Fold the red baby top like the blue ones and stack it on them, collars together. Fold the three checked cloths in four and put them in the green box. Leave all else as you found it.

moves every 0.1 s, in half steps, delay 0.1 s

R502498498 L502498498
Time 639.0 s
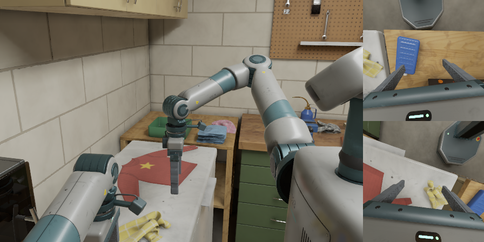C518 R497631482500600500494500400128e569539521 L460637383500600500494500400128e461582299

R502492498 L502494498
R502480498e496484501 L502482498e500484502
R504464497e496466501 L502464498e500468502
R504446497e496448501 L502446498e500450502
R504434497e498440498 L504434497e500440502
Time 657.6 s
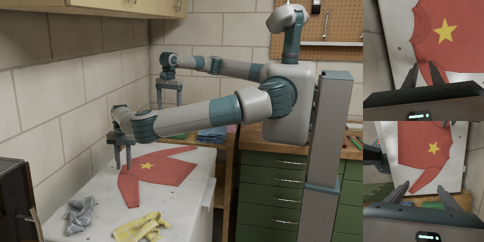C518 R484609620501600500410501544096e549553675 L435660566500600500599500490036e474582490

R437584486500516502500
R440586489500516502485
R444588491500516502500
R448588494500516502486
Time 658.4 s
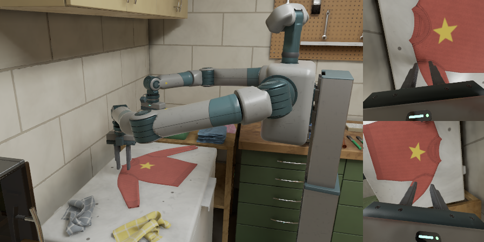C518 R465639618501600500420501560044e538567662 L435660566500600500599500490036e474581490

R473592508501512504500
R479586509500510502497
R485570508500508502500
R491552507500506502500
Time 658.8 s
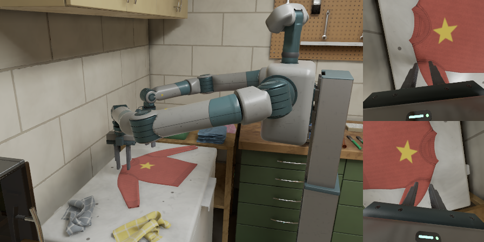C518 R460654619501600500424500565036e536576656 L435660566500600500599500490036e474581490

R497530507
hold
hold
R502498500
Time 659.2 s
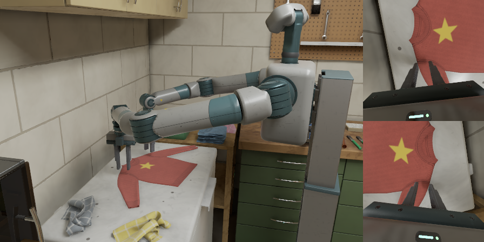C518 R459660620500600500426500567036e536580655 L435660566500600500599500490036e474581490

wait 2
R504504499 L504504499
R504512499 L504512501
R506518497 L504518501
R504520497 L505520503
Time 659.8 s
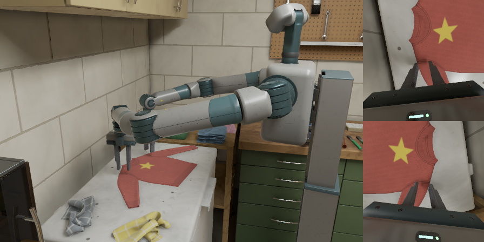C518 R459661620500600500426500567036e536580655 L435661566500600500599500490036e474582490

R506520497 L505520503
R504520499 L505518503
R504512499 L504512501
hold
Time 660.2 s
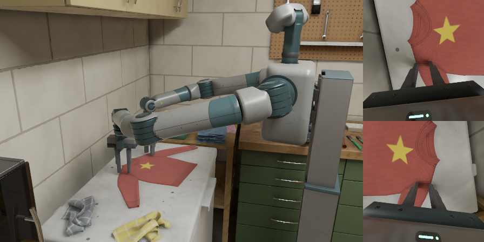C518 R459664619500600500426500567036e536582654 L435664566500600500599500490036e474584491

hold
R504498499
hold
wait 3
L504498501
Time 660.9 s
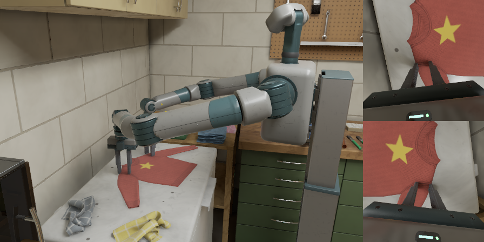C518 R459665619500600500426500567036e536583654 L435665566500600500599500490036e474584491

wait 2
R502500500 L502500502
R502502500 L502502502
R502504500 L502504502
R502506500 L502506500
R504506499 L502506500
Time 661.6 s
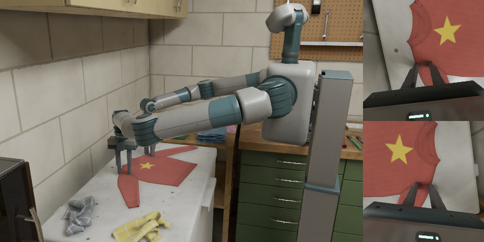C518 R459666619500600500426500567036e536583654 L435666566500600500599500490036e474585491

R504508499 L504508499
R504508499 L504508499
hold
R502506502 L502506500
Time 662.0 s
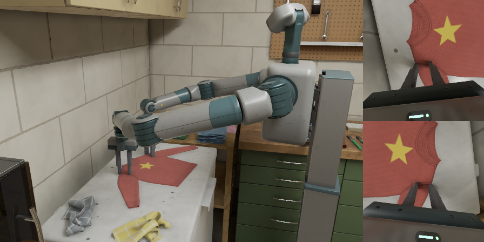C518 R459666619500600500426499567036e536584653 L435666566500600500599500490036e474585492

hold
R502506502500500500494 L502506500500500500494
hold
L502504500
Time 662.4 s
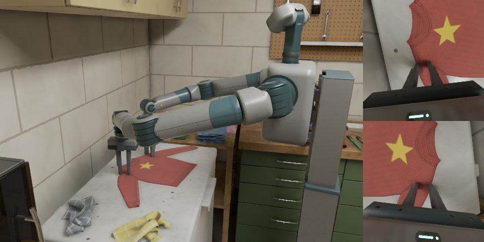C518 R459666619500600500425500567030e536584653 L436666566500600500599500490030e474585492

hold
R502504502502500500494 L502504500500500500494
hold
R504506501502500500497
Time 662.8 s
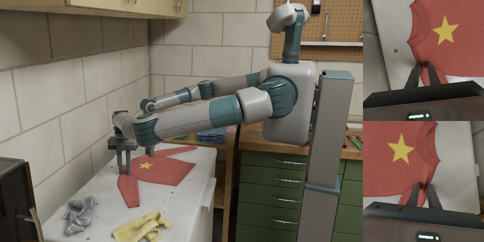C518 R459666619500600500425500566025e536584653 L436666566501600500599499490024e474585492

hold
R504504501500502500496 L502504500500500502493
hold
R502506502 L502506500
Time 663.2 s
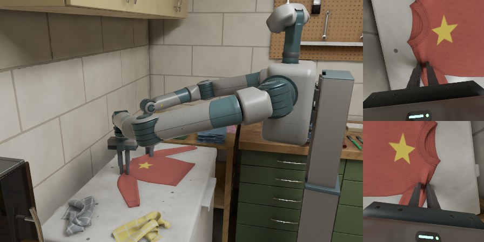C518 R459666619500600500425500567018e536584653 L436666567500600501599500490017e474585492

hold
R502506502500500502494 L502504500498500500494
hold
hold
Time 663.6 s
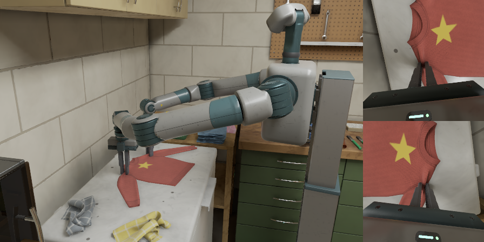C518 R459666619500600500426500567013e536584653 L436666567500600500599500490012e474585492

hold
R503504504502500500495 L502506498500500500496
hold
R503506504
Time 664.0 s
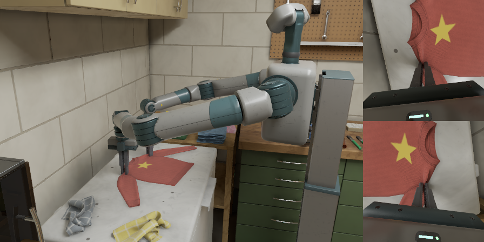C518 R459666619500600500426500567007e536584653 L436666567500600500599500490007e474585492

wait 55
R502496502500498500500 L502496498500502500500
R502484502500496500500 L502484498500504502500
R502468502500492500495 L502468498500508502495
R502450502500490500500 L502450500500510502500
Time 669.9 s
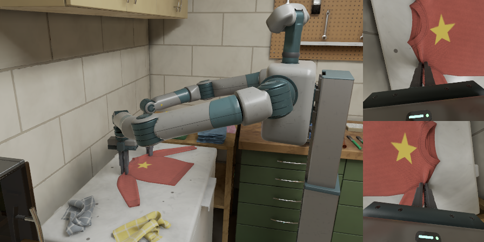C518 R459666619500600500425500566006e536583653 L436666566500600500599500489006e474585491

R502436502501488504500 L502436500501512504500
R503430504503486506500 L502430502501512508500
R501428506506486509500 L501428504502514510500
R500428510506486509500 L501428506502514512500
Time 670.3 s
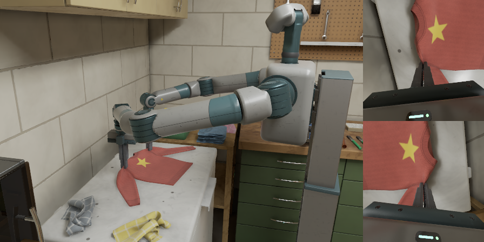C518 R459657619498600501421498561004e536578656 L435657566498600501598502482003e473580489

R500428510506486509500 L499426508502514510500
R502428512506486509500 L500426510504514510500
R502426512506486509500 L498426512504514510500
R500426514506484509500 L500428512504514510500
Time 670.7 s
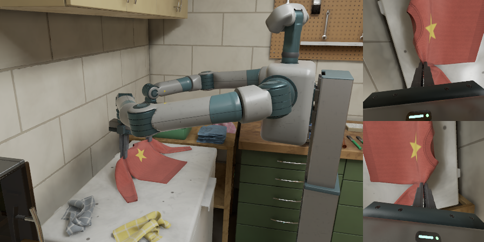C518 R458645621492600504416492554004e538571660 L435645568492600503596509475003e472574486

R500428512506484509500 L500428512502514512500
R500428514506486509500 L500428510502514512500
R500428512507488509500 L498426511502514512500
R498428512507488509500 L498428511502514512500
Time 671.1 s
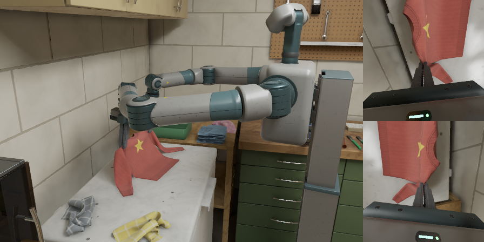C518 R458633623486599506413485546004e540564664 L435633570486599506593515467003e472568485

R498428512507488509500 L496428511502512512500
R498428514507490509500 L496428511502510512500
R496428515507490509500 L496426511502510512500
R496428515507490509500 L496428513502510512500
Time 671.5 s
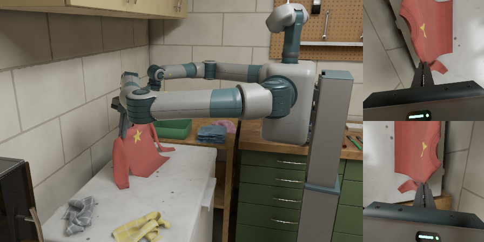C518 R457621625480598509411478539004e542557667 L434621572480598508589522461003e471562484

R496428515508490511500 L496428513502510512500
R496428515508490511500 L496430513502510512500
R494428515508490511500 L494428515502510512500
R494430515507490509500 L494428515502508512500
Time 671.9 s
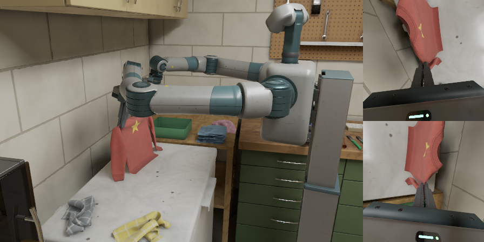C518 R456609628474596512410471533004e543551669 L432609574474596511585528456003e471556485

R494434515507492509500 L494432513502508512500
R496440515507492507500 L496440511502508512500
R498450512505494507500 L497450509502508510500
R499460508505496505500 L497462509501506508500
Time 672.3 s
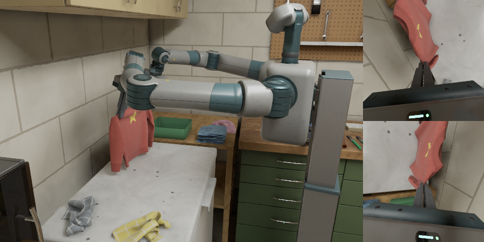C518 R455598630468594514410466527004e545545670 L431598576468594514581534452003e472550485

R501476506503498504500 L499476504
hold
hold
R502498500
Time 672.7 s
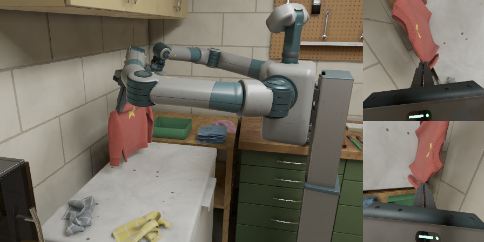C518 R454593631466593515410463525004e546542670 L430593577466593515578537450003e472548486

L504498499
hold
hold
hold
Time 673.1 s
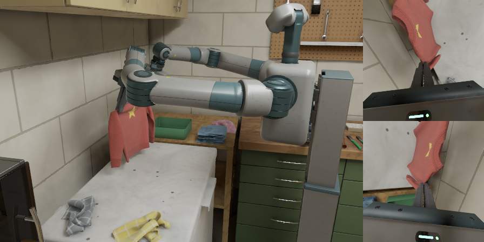C518 R454593631466593515410463525004e546542670 L430593577466593515578537450003e472548486

hold
hold
hold
hold
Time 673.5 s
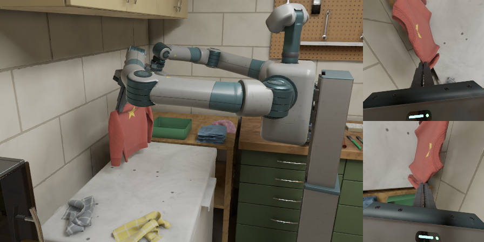C518 R454593631466593515410463525004e546542670 L430593577466593515578537450003e472548486

hold
hold
hold
hold
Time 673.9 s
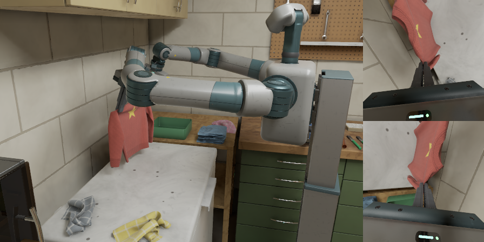C518 R454593631466593515410463525004e546542670 L430593577466593515578537450003e472548486

hold
hold
hold
hold
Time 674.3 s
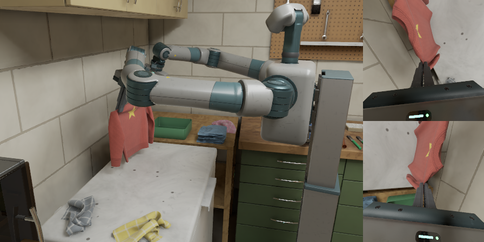C518 R454593631466593515410463525004e546542670 L430593577466593515578537450003e472548486

hold
hold
hold
hold
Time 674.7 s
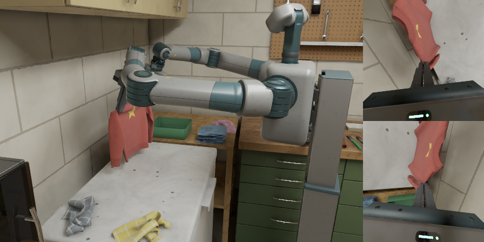C518 R454593631466593515410463525004e546542670 L430593577466593515578537450003e472548486

hold
hold
R504508499500498500500 L502506500
R504518499502496500500 L504518499498502500500
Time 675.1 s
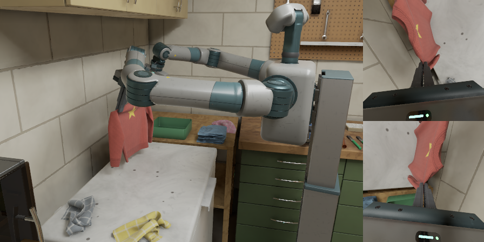C518 R454593631466593515410463525004e546542670 L430593577466593515578537450003e472548486

R506534499 L506534497498504500500
R508544499502494500500 L509544494
R515550496502496502500 L515548492498504502500
R523550490502496502500 L520550489
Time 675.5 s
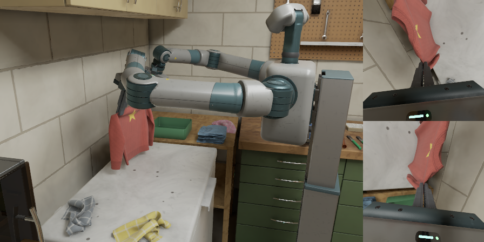C518 R454598631466593515410463523004e546545671 L431598577466593515578537449003e472551485

R534546486503498504500 L534546485499502504500
R546542483 L544542481
R555540479502500502500 L555538477501500504500
R559536477502500502500 L559536475
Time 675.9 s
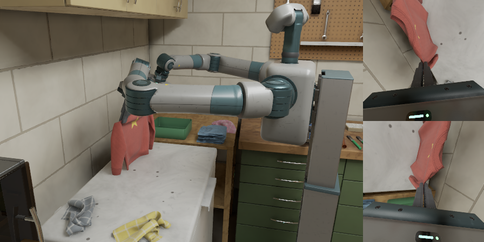C518 R459607629464592516410461521004e548550674 L435607575464592515576538448003e472555481

R561538474502500502500 L561538474502500502500
R559540477501500504500 L557540475502500502500
R555542477501502504500 L553542477503500504500
R551544480501502506500 L551544478503498504500
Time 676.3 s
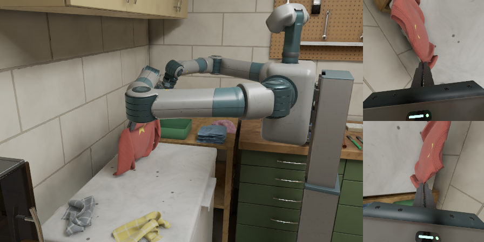C518 R468613625463591517411460520004e551553677 L445613571463591516576540448003e472559475

R548546480501504506500 L549544478503496504500
R548546480501504506500 L548546480503496506500
R546546481501504506500 L546546481503496506500
R546548481501504506500 L546548481503496506500
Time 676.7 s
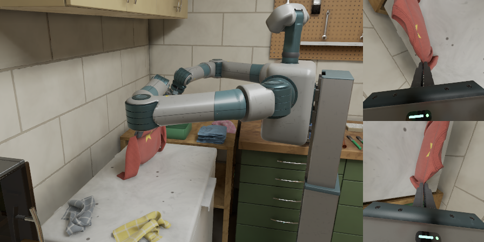C518 R476621622459590518413456522004e553559679 L453621568460590518575543450003e473565471

R546548483501504506500 L545548479505496503500e506528485
R546550483501504506500e505536503 L546548481505496503500e506528487
R546548483501504506500 L546550481505496505500e506532489
R546548483501504506500 L546548481e508540489
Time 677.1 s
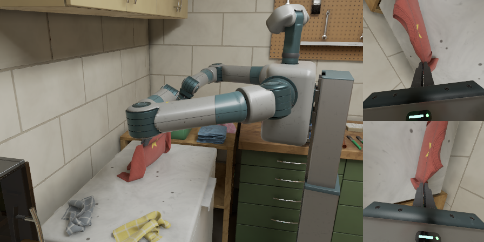C518 R484630618457588519415453523004e554565680 L460630564457588519575546453003e474570468

R548550482501504506500 L545548479503496506500e508542489
R546548481501504506500 L545546479503496506500
R548546480501504506500 L548546480505496505500
R548544480501504506500 L548546480505496505500
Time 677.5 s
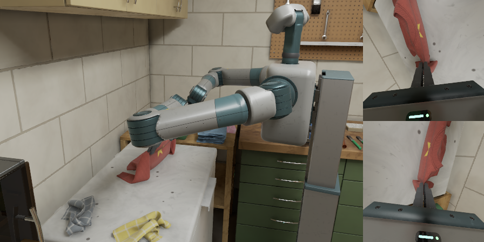C518 R491638615454586520417450525004e554571680 L468638561454587520575550456003e476576466

R548544480499504508500 L548546480507494505500
R550546480499506508500 L549544478507494505500
R550544480499506508500 L549544478507494505500
R550544480499506508500 L550542480505494505500
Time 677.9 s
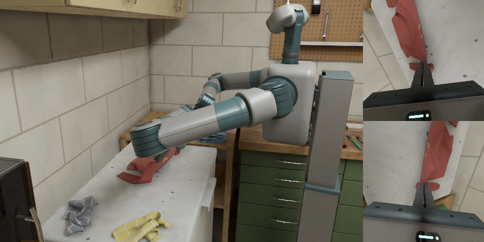C518 R499646612451584521420447527004e555579678 L475646558451585522575553460003e478584464

R550544480499506508500 L549544478505494505500
R550544480499506508500 L549544478505494505500
R550544480499508508500 L549542478507494505500e520548497
R551542480499506508500e501552480 L551542478507494505500e520546499
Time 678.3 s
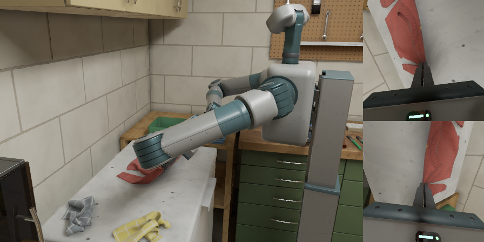C518 R507654608448582522424443530004e556589676 L483654554448582523574557464003e481593463

R548538480499506508500e492536477 L548538480507494505500e518540501
R544534483501506508500e484516476 L546536485505494505500e496510523
R536528486501504506500e480506477 L541528493505496503500e467450560
R527522490501504504500e483500482 L529520491503496504500e440394594
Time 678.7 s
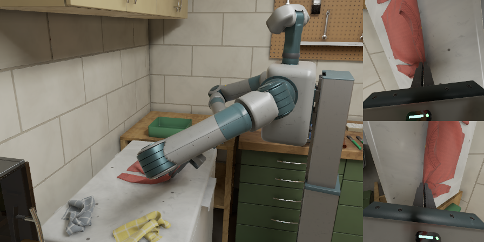C518 R515661605444580524428440533004e555596672 L491661551445580525574560469003e483600463

R517512495e490500489 L515510490e448392583
Re495498497 L504504487e469426549
R506500499
hold
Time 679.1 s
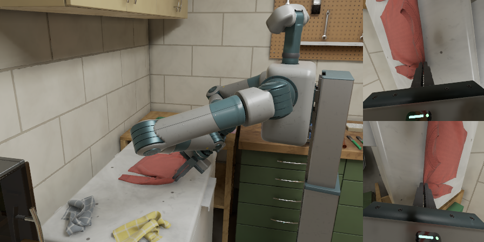C518 R518664604443579525429438534004e553596670 L495663550443578525573562471003e475585476

hold
hold
hold
L500498502
R502498500500500498510 L502498502500500498510
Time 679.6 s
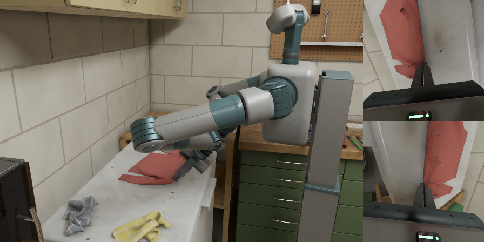C518 R518664603444579525429438534004e553596670 L495663549444579525574561471003e475584477

R504498499498500498505 L502500502500500498505
R504498497497500496500 L502500502497500496510
R504498497497502496507 L502500502497500496500
R503498495497502494510 L502498502497500494503
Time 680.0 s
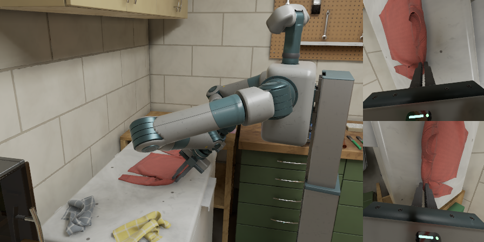C518 R518664603445580524428440535007e553596670 L495664549445580524574560471014e475584476

R505498495496502490500 L504498499496500490500
R507496493494502487500 L508496497496498486500
R513494492491502483500 L514494496493498483500
R519494491489502481500 L519494493493496479500
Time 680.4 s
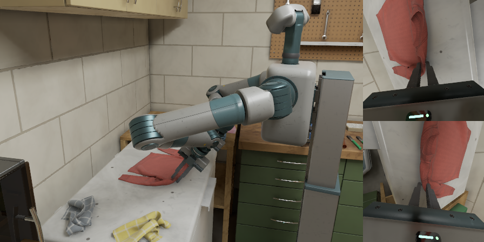C518 R519664603449583523426444537017e553595670 L495664549449583522577556470017e475581476

R523492492489502480500 L523492492492496477500
R523492492488504478504 L525492490492496477504
R521488493488506478500 L521488491492494477500
R515486494486508478504 L515486494492492475504e494458489
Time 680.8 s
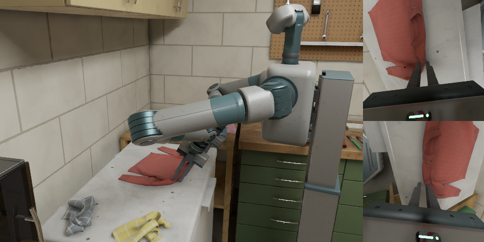C518 R522663601459589518421455541020e554592673 L498663548459589518584545470021e474577474

R514482498486512478500 L509482494492488473500e497456492
R510476500486514476503 L507476495492486473500e496452490
R510468500486516476500 L507468493492484473500
R508462501486518476503 L505460495492482473506
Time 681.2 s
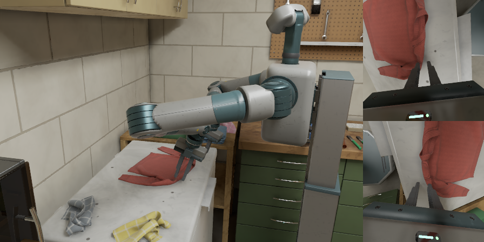C518 R524660601473595513418470549027e555589675 L500660547472595511591530473025e473570473

R508456499484518476500 L505454495492482473500
R506452501486518476503 L505450495492482473500
R506448501486516478500e505462517 L506450497494484475500
R506450501487514480500 L504450497494486477503
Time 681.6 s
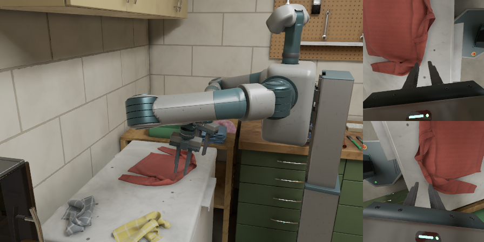C518 R525653601487599507421486560033e556584678 L500653546487599504597514482031e473563470

R504456499489512483500 L504458497495488483500
R502466502492510487500 L502466498496492486500
R502480502 L504480497497494492500
R502490502 L502490500
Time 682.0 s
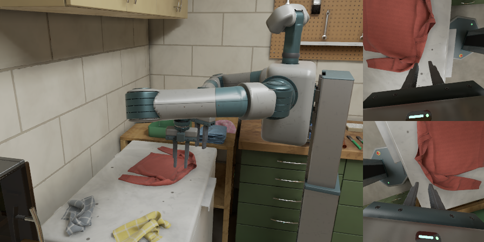C518 R525646601498600501425498566033e556579680 L501646545498600501599502489034e474557468

L502496500
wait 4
R502500500
hold
hold
R498500500500502500500 L489496496500496500500
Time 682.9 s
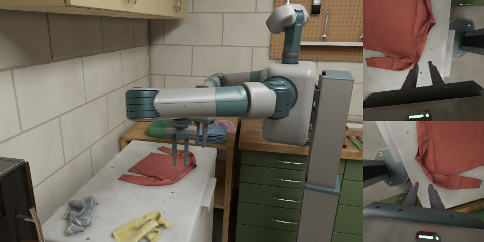C518 R525645601500600500426500567033e556578680 L501645545500600500600500490034e474557468

R494500499500504500500 L474494492500490500500
R489500496500506500500 L451492487500482500500e507488470
R485500492500508500500e488500488 L435490486500476500500
R480500487500510500500 L421490486500470500500
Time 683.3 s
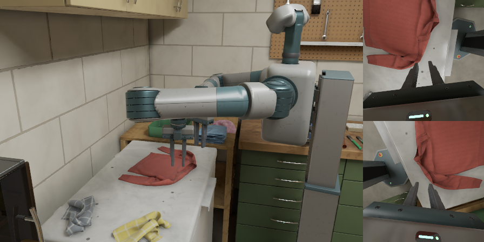C518 R524645601500600500427500568033e556579679 L497644544500600500600500495034e474556465

R473498486500514500500 L413488487500466500497
R473504482500514500500 L411494490500464500500
R468504479500514500497 L412494494500464502500
R466504477500514500500 L415494499500464502500
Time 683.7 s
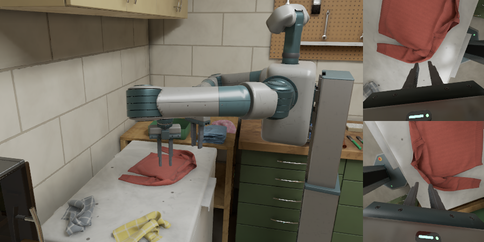C518 R520646599500600500432500573033e553579677 L483643542501600500599499514031e476554460

R466506475500514502500 L419494503500464502500
R465506473500514502500 L422494504500464502500
R463508471500514502500 L424496506500464502500
R459508468500516500500 L427498510500464500500
